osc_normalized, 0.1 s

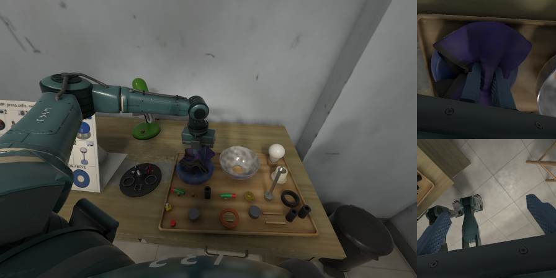R 380 -359 301, 1 0 -100, -8 -100 0, 110. L 469 272 60, 0 0 -100, 28 -96 1, 16. Base. Head 28 40. Camera 104 40 509, 68 36 -64, 47 -88 0

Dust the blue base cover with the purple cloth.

[0.000, 0.000, 0.000, 0.000, 0.000, 0.000, -1.00, -0.030, 0.065, -0.002, 0.000, 0.000, 0.000, 0.84, 0.000, 0.000, 0.000, 0.000, 0.000]
